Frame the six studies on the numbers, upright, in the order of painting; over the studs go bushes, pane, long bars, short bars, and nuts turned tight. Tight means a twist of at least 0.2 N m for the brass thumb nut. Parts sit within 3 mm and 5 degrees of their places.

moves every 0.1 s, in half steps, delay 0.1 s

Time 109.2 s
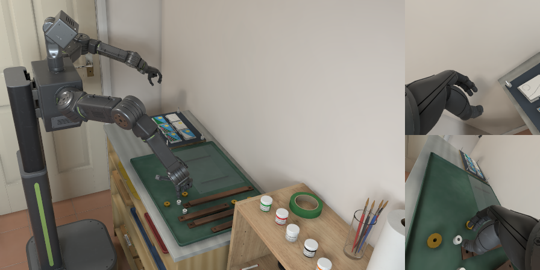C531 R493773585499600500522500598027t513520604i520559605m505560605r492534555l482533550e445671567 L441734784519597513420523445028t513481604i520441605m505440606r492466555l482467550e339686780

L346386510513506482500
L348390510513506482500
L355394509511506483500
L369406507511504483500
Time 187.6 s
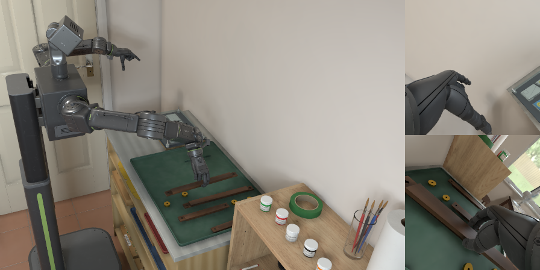C531 R511765602501600500545500411021t513523604i520557605m506557605r491536547l482535543e467678571 L415707770536591522422542453060t512510603i513411604m506463562r492466556l482467550e307694752

R371498628e511452622
R371498628e504456634
R373496629e491448653
R380488623e474442662
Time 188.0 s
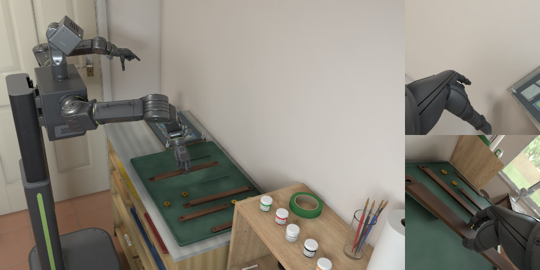C531 R493764619501600500545499411021t514523605i520557605m506556605r491536547l482535543e468672586 L415707770536591522422542453060t512510603i513411604m506463562r492466556l482467550e307694752

R391480610e462442648
R416480584
R443486553
R468494526
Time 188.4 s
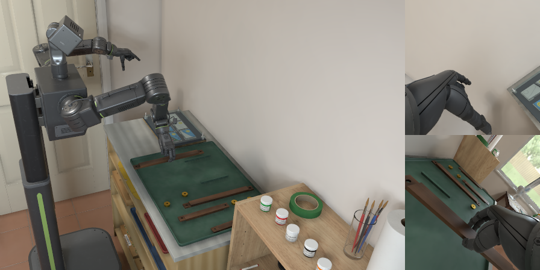C531 R476762638501600500545499411021t514522605i520557605m506556605r491536547l482535543e463664609 L415708770536591521422542453060t512510603i513411604m506463562r492466556l482467550e307694752

hold
hold
hold
hold
